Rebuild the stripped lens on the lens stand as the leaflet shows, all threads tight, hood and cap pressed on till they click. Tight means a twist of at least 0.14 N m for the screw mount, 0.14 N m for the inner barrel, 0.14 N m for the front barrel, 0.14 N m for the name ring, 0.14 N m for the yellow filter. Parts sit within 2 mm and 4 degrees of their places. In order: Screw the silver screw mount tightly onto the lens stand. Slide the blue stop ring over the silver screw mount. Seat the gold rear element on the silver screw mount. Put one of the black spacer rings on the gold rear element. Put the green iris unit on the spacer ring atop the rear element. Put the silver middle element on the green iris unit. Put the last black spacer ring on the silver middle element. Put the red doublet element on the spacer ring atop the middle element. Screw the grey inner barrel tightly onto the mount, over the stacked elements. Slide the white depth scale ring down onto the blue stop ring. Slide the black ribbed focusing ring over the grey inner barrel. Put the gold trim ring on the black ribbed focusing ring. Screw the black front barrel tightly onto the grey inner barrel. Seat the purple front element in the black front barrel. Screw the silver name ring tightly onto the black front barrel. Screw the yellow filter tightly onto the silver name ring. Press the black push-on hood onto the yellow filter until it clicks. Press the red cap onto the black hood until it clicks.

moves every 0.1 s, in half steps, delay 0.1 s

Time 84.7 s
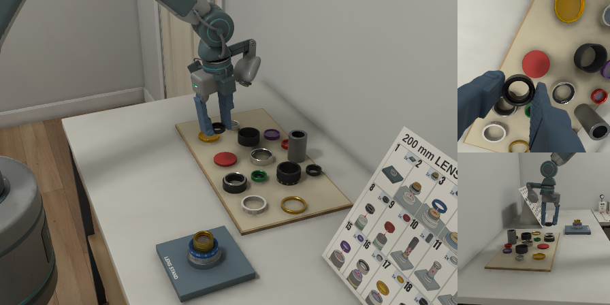C532 R496658530510599507582488555036e419539498

R488498363
R489500362
R489500362
R488502363
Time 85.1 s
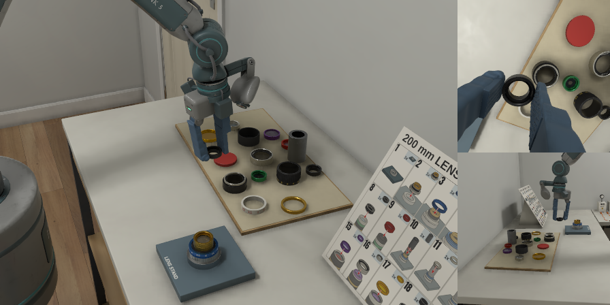C532 R495658503510599507582488555036e416534486

R488506363
R489508364
R490512369
R489514377
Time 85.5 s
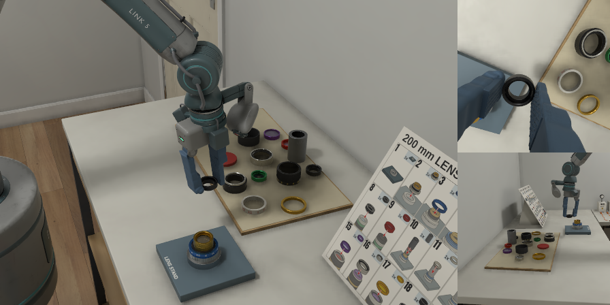C532 R493660475509599507582488555036e415533474

R490518393
R493518411
R495520439
R497520460
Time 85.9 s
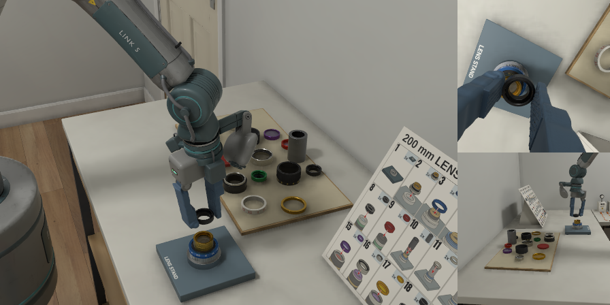C532 R492664455509599507582489555036e417534465

R497512481
hold
R497498500
hold
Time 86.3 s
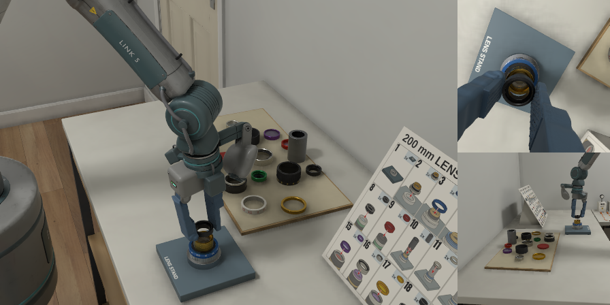C532 R491666451509599506582489555036e418536462

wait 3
R495498504
hold
hold
R497496503
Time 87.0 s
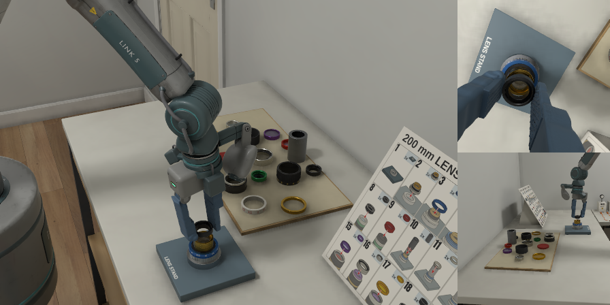C532 R491666451509599506582489555036e418536462

hold
hold
R498500501
R498504501
R498506501
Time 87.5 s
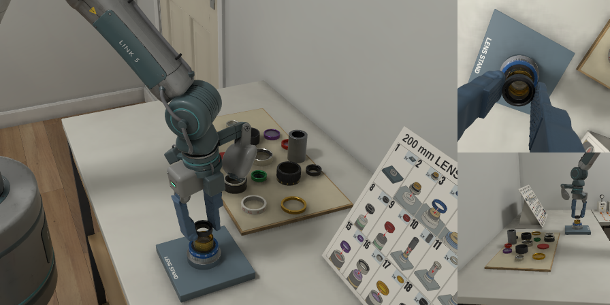C532 R491667451509599506582489555036e418536462

R498508501
R498508501
R498508501
R497508500
